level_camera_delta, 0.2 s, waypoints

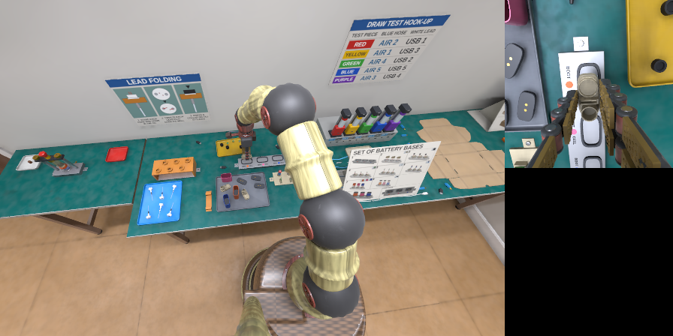R -28 844 582, 0 100 -1, -12 1 99, 27. Base. Camera 930, 0 86 51, 100 0 0

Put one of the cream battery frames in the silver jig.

R500511500501501501493 B500500500
